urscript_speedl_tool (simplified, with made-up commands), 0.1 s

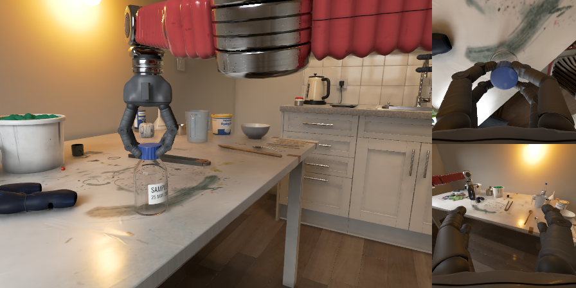R 609 -74 844, -99 7 14, 14 -3 99, 126, tips 18 -74 147, 18 74 147, -18 74 147, -18 -74 147. L -134 128 589, -1 100 1, 99 1 11, 22, tips 20 19 145, 18 -19 145, -18 -20 145, -18 21 145. Camera 260, 0 19 98, 100 -1 0

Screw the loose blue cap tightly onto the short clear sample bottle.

right: speedl(in_tool([0.000, 0.000, 0.000, 0.00, 0.00, 0.00]), a=5)
right: rq_move(0)
right: set_thumb([0.000, 0.000, 0.000])
right: set_index([0.000, 0.000, 0.000])
right: set_middle([0.000, 0.000, 0.000])
right: set_ring([0.000, 0.000, 0.000])
left: speedl(in_tool([0.001, -0.002, 0.026, 0.01, -0.02, 0.74]), a=5)
left: rq_move(241)
left: set_thumb([0.000, 0.000, 0.000])
left: set_index([0.000, 0.000, 0.000])
left: set_middle([0.000, 0.000, 0.000])
left: set_ring([0.000, 0.000, 0.000])
